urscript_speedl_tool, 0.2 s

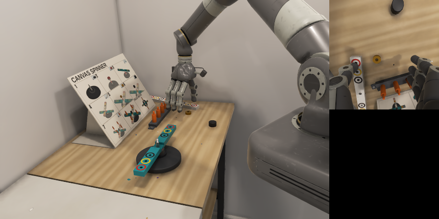R 60 442 1131, -5 100 -6, -61 -8 -79, 133, tips 0 -80 177, 30 77 178, 0 76 178, -30 77 179. Base. Camera 508, -2 39 92, 100 6 0

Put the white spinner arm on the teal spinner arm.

speedl(in_tool([-0.020, -0.024, -0.110, 0.01, -0.10, 1.16]), a=5)
rq_move(58)
set_thumb([0.000, 0.018, 0.003])
set_index([0.000, -0.038, -0.001])
set_middle([0.000, -0.038, -0.001])
set_ring([0.000, -0.037, -0.001])
set_base([0.000, 0.000, 0.00])
